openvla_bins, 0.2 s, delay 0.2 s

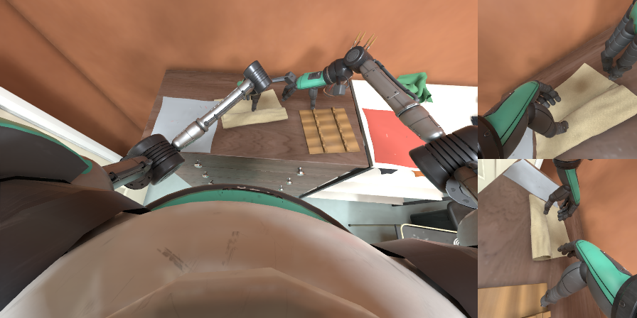R 239 -228 640, 2 39 92, -91 -38 18, 96, tips 15 -12 123, 21 106 124, 4 106 126, -13 107 122, -28 104 102. L 53 -228 644, 1 42 91, 13 90 -42, 44, tips 15 -17 125, 21 -76 126, 4 -77 126, -13 -76 122, -28 -79 109. Base. Head 9 66. Camera 720, 0 -38 -92

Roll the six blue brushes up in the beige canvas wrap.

128 128 128 128 128 128 255 128 128 128 128 128 128 128 128 128 128 128 128 128 128 128 119 123 127 129 128 127 118 128 128 128 128 128 128 128 128 128 128 128 128 128 128 128 128 128 128 128 128
